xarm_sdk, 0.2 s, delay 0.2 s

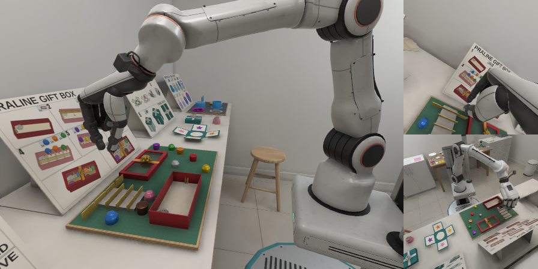R 661 334 165, 9 1 -100, 99 10 9, 0, tips 21 51 177, 23 81 178, 9 62 106, -14 57 94, -30 55 84. Base. Camera 280 673 358, 34 -88 -33, -93 -37 3
arm.set_servo_cartesian([661.3, 333.6, 165.1, 174.9, 0.1, 95.7])
arm.set_gripper_position(0)
arm.move_thumb(21.4, 51.4, 177.0)
arm.move_index(22.6, 81.0, 178.3)
arm.move_middle(8.7, 62.0, 105.8)
arm.move_ring(-13.8, 56.9, 93.9)
arm.move_little(-30.5, 55.4, 84.3)
base.move(0.0, 0.0, 0.0)

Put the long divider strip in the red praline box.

arm.set_servo_cartesian([661.0, 333.4, 140.6, 174.9, 0.0, 95.6])
arm.set_gripper_position(2)
arm.move_thumb(20.9, 51.7, 177.1)
arm.move_index(22.0, 81.8, 178.5)
arm.move_middle(8.2, 61.8, 105.2)
arm.move_ring(-13.8, 56.9, 94.0)
arm.move_little(-29.9, 54.7, 84.5)
base.move(-0.2, 0.0, 0.0)
